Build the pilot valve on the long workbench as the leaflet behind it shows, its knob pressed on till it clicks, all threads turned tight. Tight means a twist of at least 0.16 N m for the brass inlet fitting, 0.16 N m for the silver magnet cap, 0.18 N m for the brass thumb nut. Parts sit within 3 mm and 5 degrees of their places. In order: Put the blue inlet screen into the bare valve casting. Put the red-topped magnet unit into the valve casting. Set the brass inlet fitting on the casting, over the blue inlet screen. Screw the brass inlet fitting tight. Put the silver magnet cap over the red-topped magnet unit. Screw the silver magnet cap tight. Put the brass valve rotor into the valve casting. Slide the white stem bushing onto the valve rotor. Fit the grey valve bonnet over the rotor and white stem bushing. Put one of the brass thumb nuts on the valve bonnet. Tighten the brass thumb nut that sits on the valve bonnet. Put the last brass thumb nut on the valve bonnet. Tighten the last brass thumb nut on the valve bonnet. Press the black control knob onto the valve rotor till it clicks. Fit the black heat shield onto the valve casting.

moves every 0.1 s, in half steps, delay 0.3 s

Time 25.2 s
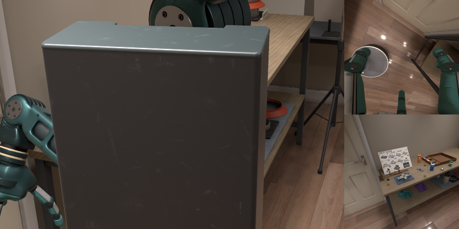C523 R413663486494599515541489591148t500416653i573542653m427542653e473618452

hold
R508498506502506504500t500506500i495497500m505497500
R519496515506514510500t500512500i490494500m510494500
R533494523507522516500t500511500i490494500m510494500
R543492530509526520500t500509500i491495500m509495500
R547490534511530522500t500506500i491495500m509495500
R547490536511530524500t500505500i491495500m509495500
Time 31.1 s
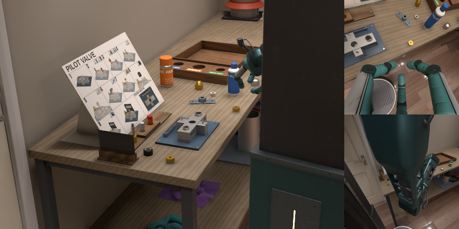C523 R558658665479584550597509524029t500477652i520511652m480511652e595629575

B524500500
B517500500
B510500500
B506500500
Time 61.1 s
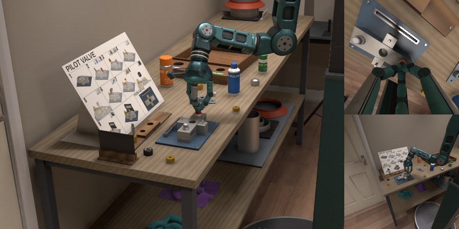C523 R515678668499600500533501594000t500492653i507504652m494504653e585629691

R500538500t500504498i495497498m506497498
R500544500
R500546500t500507497i492495496m509495496
R492504499500500498500
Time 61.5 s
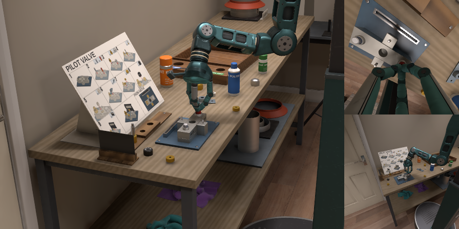C523 R515678668499600500533501594000t500492653i506504652m494504652e585629691

R490504497
R490506497500500500500i491495496
Rt500508496i490494495m510494495
Rt500509496i488493494m512493494
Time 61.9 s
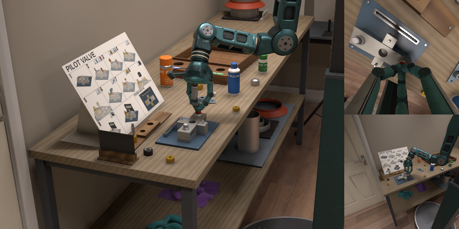C523 R515678668498600500533501594000t500492653i506504652m494503652e585630691

Rt500510495i487493493m513493493
Rt500507497i491495495m509495496
Rt500504497i494497496m505497497
hold
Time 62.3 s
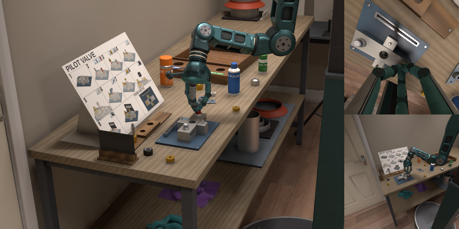C523 R513677667498600500533501594000t500493653i507504653m494503653e585630691

hold
Rt500504498
R502500502i495497497
R500494502m504498498
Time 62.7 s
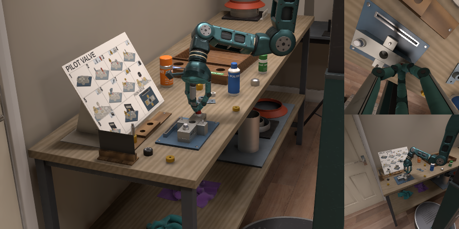C523 R513677667498600500533501594000t500492653i507504653m494503653e585629691

R498482504500502500500t500497499i501501499m498501499
R497470510498506504500t500485500i513507500m487508500
R492476529499516512500t500477500i520512500m479512500
R487490547497526518500t500480500i519511500
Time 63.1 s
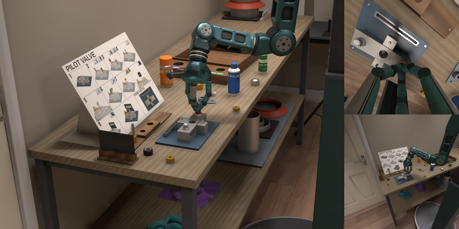C523 R514677668499600500533501594000t500492653i507504653m494504653e585630691

R484500557495530520500t500489500i512507500
R484502561496532522500t500497500i505503500
R485502563495532520500i501501500
R487502567495534518500
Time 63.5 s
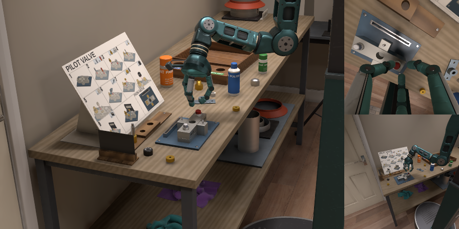C523 R512673673492600499542504591038t500471653i523513653m477513653e589630691

R491500571497536514500
R495500575499538512500t500501500i499500500m501499500
R496500579499538508500
R498502580499538508500
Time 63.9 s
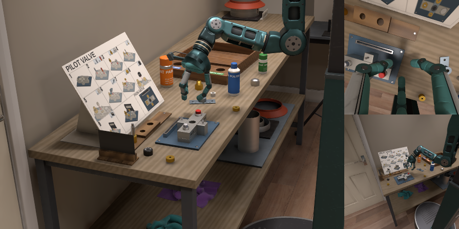C523 R508673686477597499560515578047t500468653i527516652m472516653e596629691

R502502582499538508500
R506502586501538508500
R513502593501538508500
R519502601503536508500
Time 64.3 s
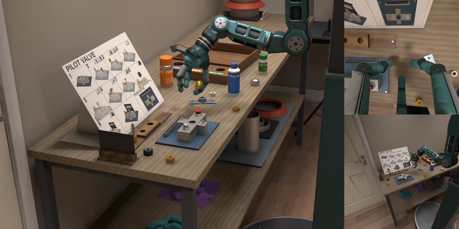C523 R507673702471596504578521559045t500469653i527516652m473515653e599629688

R528500602507532510500
R532500604509530509500
R535502594507530508500
R532502586505532508500
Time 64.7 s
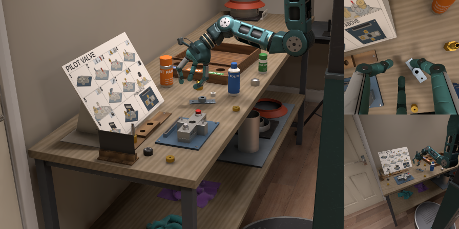C523 R510673721467594511589527537045t500469653i527515652m473515653e600629686

R529500568503534510500
R524500554499536512500
R521500543497536512500
R519502539497536514500
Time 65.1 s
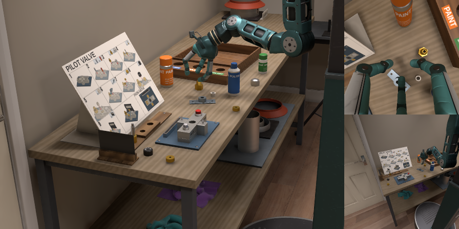C523 R516673741465591522593531518045t500469653i527515652m473515653e598629683

R519502537497536514500
R519504535495534514500
R516514529497530512500
R512526521497522508500
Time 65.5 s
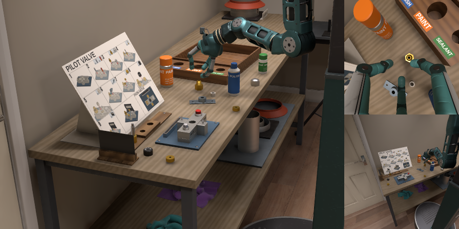C523 R521673751463588529592540494045t500469653i527515652m473515653e599629681

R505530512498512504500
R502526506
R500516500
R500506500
